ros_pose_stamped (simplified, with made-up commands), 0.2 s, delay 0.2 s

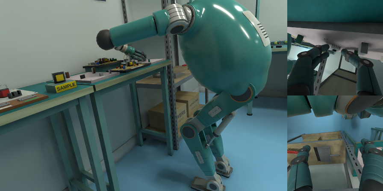R 220 -283 1035, 1 -1 -100, 0 100 -1, 126, tips 0 -75 146, 12 74 147, -12 74 147. L 484 17 832, -30 -76 -57, 95 -23 -19, 30, tips 0 24 145, 12 -23 147, -12 -23 147. Base. Camera -321 1001 949, 62 -73 -29, -78 -61 -12
right_pose: {position: {x: 0.2199, y: -0.2828, z: 1.0355}, orientation: {x: 0.000, y: 1.000, z: -0.003, w: 0.004}}
right_gripper: {position: 0.1261}
right_thumb: {thumb_x: 0.0000, thumb_y: -0.0749, thumb_z: 0.1456}
right_index: {index_x: 0.0115, index_y: 0.0736, index_z: 0.1467}
right_middle: {middle_x: -0.0115, middle_y: 0.0736, middle_z: 0.1467}
left_pose: {position: {x: 0.4841, y: 0.0168, z: 0.8315}, orientation: {x: 0.668, y: 0.583, z: -0.411, w: 0.213}}
left_gripper: {position: 0.0296}
left_thumb: {thumb_x: 0.0000, thumb_y: 0.0240, thumb_z: 0.1455}
left_index: {index_x: 0.0115, index_y: -0.0226, index_z: 0.1467}
left_middle: {middle_x: -0.0115, middle_y: -0.0228, middle_z: 0.1469}
base: {forward: 0.0000, left: 0.0000, turn_left: 0.000}

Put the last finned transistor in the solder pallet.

right_pose: {position: {x: 0.2200, y: -0.2827, z: 1.0358}, orientation: {x: 0.000, y: 1.000, z: -0.003, w: 0.004}}
left_pose: {position: {x: 0.4844, y: 0.0163, z: 0.8276}, orientation: {x: 0.668, y: 0.583, z: -0.411, w: 0.213}}
left_gripper: {position: 0.0276}
left_thumb: {thumb_x: 0.0000, thumb_y: 0.0202, thumb_z: 0.1458}
left_index: {index_x: 0.0115, index_y: -0.0196, index_z: 0.1468}
left_middle: {middle_x: -0.0115, middle_y: -0.0225, middle_z: 0.1471}
base: {forward: 0.0001, left: -0.0001, turn_left: 0.000}
